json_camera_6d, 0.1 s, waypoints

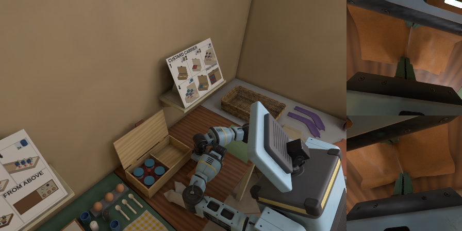R 164 310 1372, 5 78 62, -66 49 -57, 2. L 235 346 1330, -6 73 69, 65 -49 58, 2. Base. Camera 1141, 0 -76 -65
{"right": {"position": [0.164, 0.310, 1.372], "rotation": [0.752, 0.375, -0.542, -0.657, 0.494, -0.570], "gripper": 0.002}, "left": {"position": [0.235, 0.346, 1.330], "rotation": [-0.755, -0.482, 0.445, 0.653, -0.491, 0.577], "gripper": 0.002}, "base": [0.000, 0.000, 0.000]}

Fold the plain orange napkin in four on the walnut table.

{"right": {"position": [0.164, 0.295, 1.361], "rotation": [0.749, 0.378, -0.544, -0.661, 0.489, -0.569], "gripper": 0.006}, "left": {"position": [0.234, 0.332, 1.318], "rotation": [-0.755, -0.484, 0.443, 0.653, -0.492, 0.576], "gripper": 0.000}, "base": [0.000, 0.000, 0.000]}
